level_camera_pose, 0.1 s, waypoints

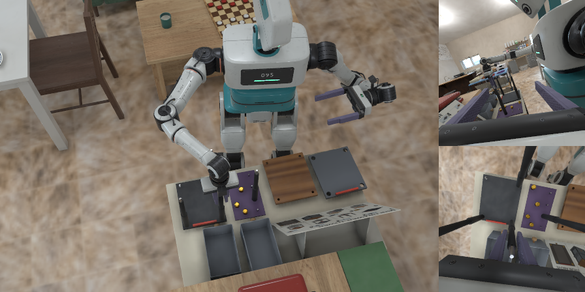R -42 1628 748, 0 100 0, 97 0 23, 27. L 364 1486 1059, -97 7 -23, -22 19 96, 128. Base. Camera 1819, -3 85 52, 100 3 0
R490907437500600500597500523027 L591871515403507477478519596128 B500500500

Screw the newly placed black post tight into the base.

R489907437500600500592500540000 L591871515403507476478519596128
